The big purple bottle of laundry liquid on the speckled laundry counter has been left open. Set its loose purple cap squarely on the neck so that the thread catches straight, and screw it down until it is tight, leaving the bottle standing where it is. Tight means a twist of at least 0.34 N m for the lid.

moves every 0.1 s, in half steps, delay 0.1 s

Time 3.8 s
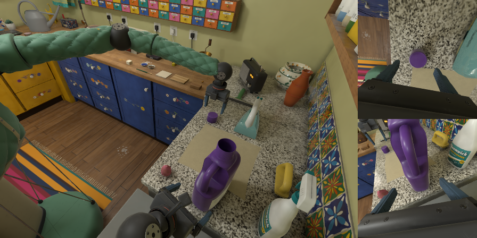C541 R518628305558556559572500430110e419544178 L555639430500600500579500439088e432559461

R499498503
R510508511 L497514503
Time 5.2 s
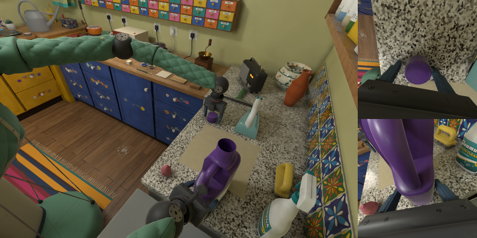C541 R530639316558556559572500430085e435547191 L555656430500600500579500439069e434569459

R499498503500500500490 L497496503500500500460
R499498503500500500490 L496496501500500500490
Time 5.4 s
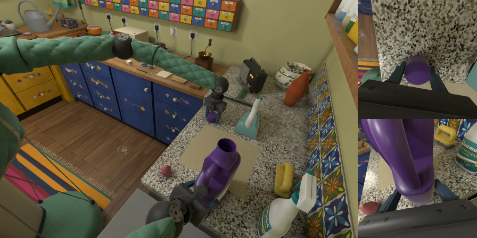C541 R530639316558556559572500430084e435547191 L555656430500600500579500439057e434569459

R498498501500500500490 L496496501500500500490
L496498501500500500490
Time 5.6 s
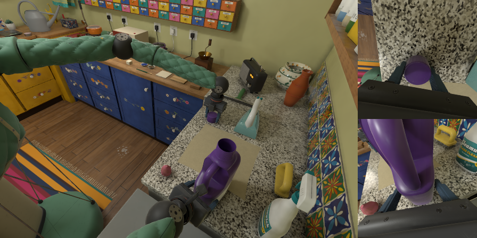C541 R530639316558556559572500430084e435547191 L555656430500600500579500439057e434569459

hold
hold
hold
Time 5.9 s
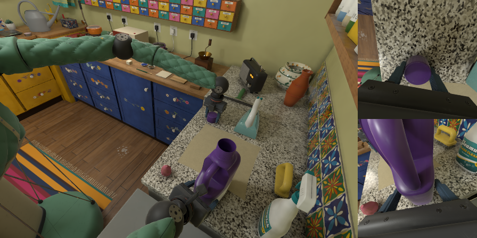C541 R530639316558556559572500430084e435547191 L555657430500600500579500439057e434569459

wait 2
L496472493500496500500
L496444482500492500500
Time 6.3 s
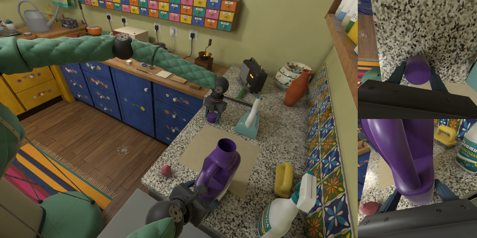C541 R530639316558556559572500430084e435547191 L555656430500600500579500439057e434569459

L496416463499488498500
L494406445500486500500e514464461
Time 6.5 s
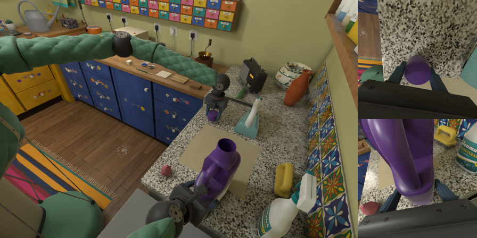C541 R530639316558556559572500430084e435547190 L555650428500600500581500442057e434567459

L494404430500484500500e518458452
L494406424500484500500e520462447
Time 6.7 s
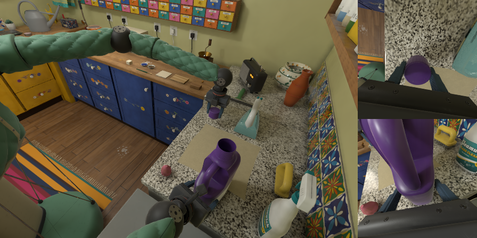C541 R530639316558556559572500430084e435547190 L555640421500600500584500446057e434561459

L494410424500484500500e518472447
L494412424500484500500e521474442
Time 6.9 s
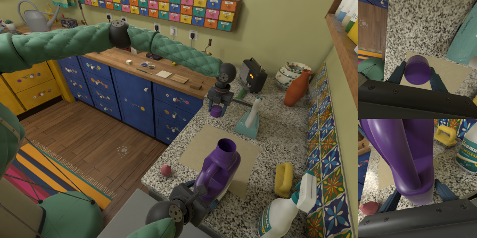C541 R530639316558556559572500430084e435547191 L554631413500600500587500451057e434555456

L492414420498484501500e521470436
L492414418498484501500
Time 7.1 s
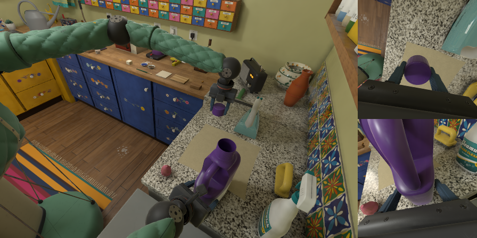C541 R530639316558556559572500430084e435547191 L554622405500600501590500457056e435550452

L493410416500482500500
L492414418500484500500
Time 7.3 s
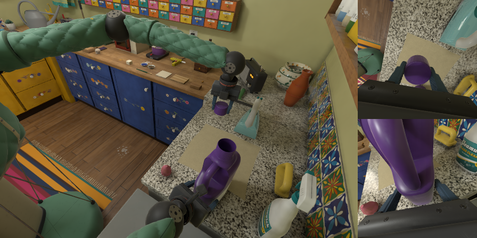C541 R530639316558556559572500430084e435547191 L553614396500600500592500462056e436545448

L492414418500484500500
L492418420500484500500e517474418
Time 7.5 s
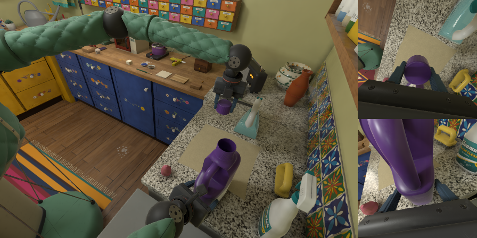C541 R530639316558556559572500430084e435547191 L553605388500600500595500468056e437541443

L492422414500484500500
L493426410500484500500
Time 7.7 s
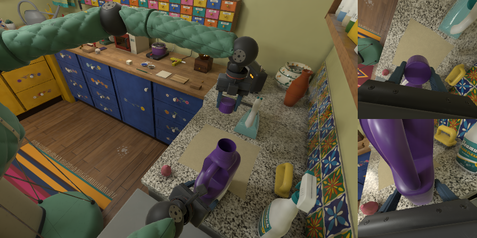C541 R530639316558556559572500430084e435547191 L552597379500600500596500473056e437536438

L492434401500484500500
L492442399500484500500e517496393
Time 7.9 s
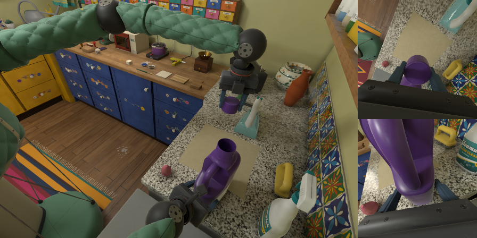C541 R530639316558556559572500430084e435547191 L552590369500600500598500479056e438533431

L490452394499484498500e516500391
L490462394499484498500e515510387
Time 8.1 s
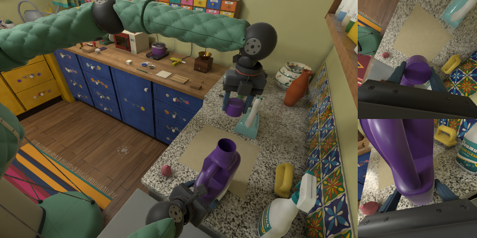C541 R530639316558556559572500430084e435547191 L551584358500600500599500485056e439530422

L490476400500484500500e514520385
L492482408500486500500
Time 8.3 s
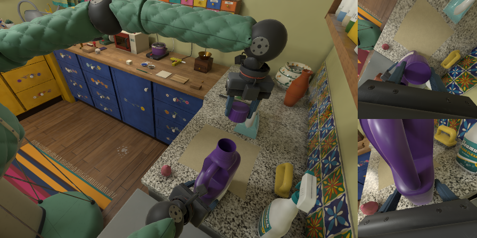C541 R530639316558556559572500430084e435547191 L550581347500600500600500490056e439529414

L492490427499490498500
L492496450499492498500
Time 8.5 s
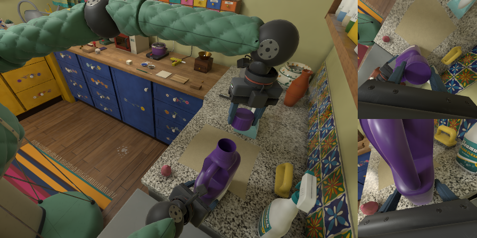C541 R530639316558556559572500430084e436547191 L550580338500600500600500495056e440529405

R497498503 L494498477
hold
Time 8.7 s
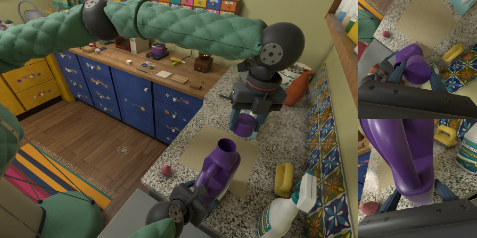C541 R530639316558556559572500430084e436547191 L550580333500600500600500498056e440529401

L494498502
hold
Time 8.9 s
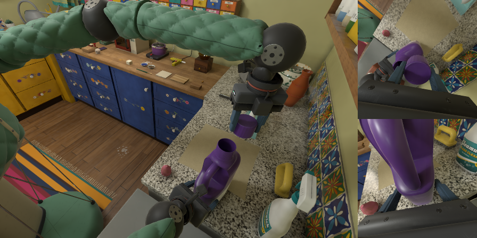C541 R530639316558556559572500430084e436547191 L550580332500600500600500498056e440530400

L494496502
R498498501
hold
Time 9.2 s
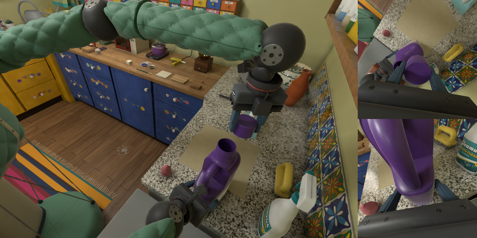C541 R530639316558556559572500430084e435547191 L550580332500600500600500498056e440529400

hold
L483498493
L471500482
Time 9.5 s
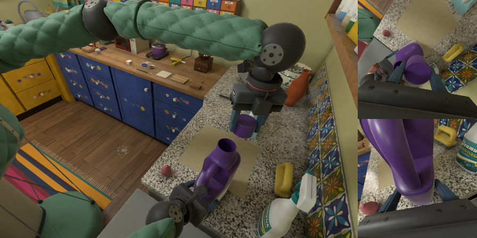C541 R530639316558556559572500430084e435547191 L549580332500600500600500498056e440529400

L462502475e502506482
L459504474
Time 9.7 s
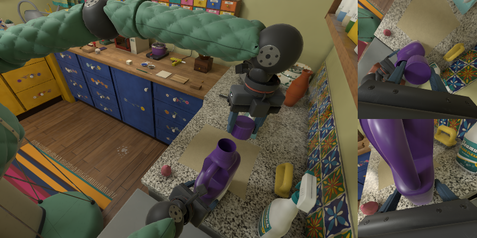C541 R530639316558556559572500430084e435547191 L547580331501600500600499498056e440528402

L461508477
L469512483
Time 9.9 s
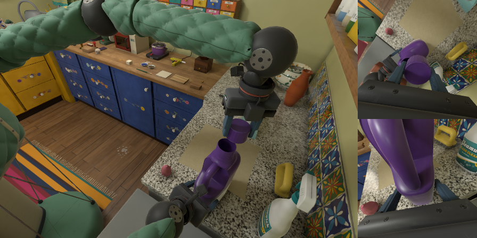C541 R530639316558556559572500430084e436547191 L543581328501600501600499498056e439526403

L477514489
L485512492
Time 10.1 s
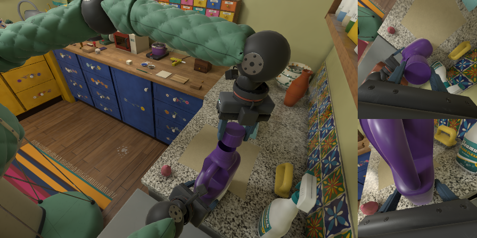C541 R530639316558556559572500430084e436547191 L540582326501600500600499498056e439526405

L491512499
L496510501
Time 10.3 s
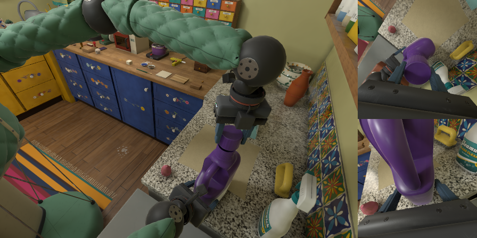C541 R530639316558556559572500430084e436547191 L539584325501600500600499498056e439526406

L497510503
L496508501
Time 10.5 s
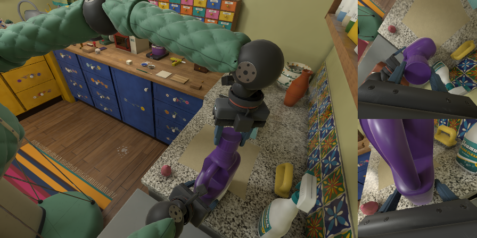C541 R530639316558556559572500430084e436547191 L539585324500600500600500498056e439527406

L496506501
L497500503
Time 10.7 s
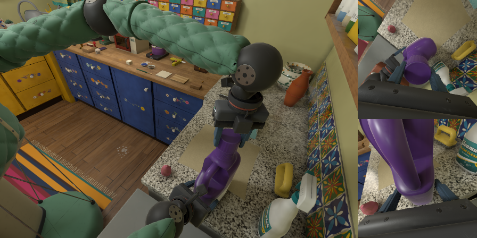C541 R530639316558556559572500430084e436547191 L539587324500600500600500498056e439527406

hold
hold
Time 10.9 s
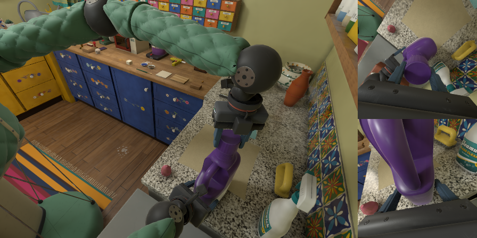C541 R530639316558556559572500430084e435547191 L539587324500600500600500498056e439528406

L496496501
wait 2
L496494501
